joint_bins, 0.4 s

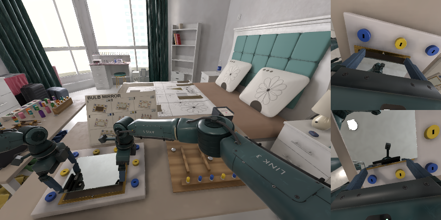R joints 84 -9 -101 55 -84 70 -29, 495 131 874, 0 17 -99, 100 5 0, 110. L joints 100 60 -122 87 105 -64 114, 485 362 872, 1 -14 -99, 100 5 1, 110. Torso joints 397. Base. Head -6 29. Camera 120 -10 1351, 87 -9 -49, -11 -99 0

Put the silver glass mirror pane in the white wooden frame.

122 130 124 130 124 122 128 255 125 127 121 129 127 139 130 255 130 128 128 128 128 128
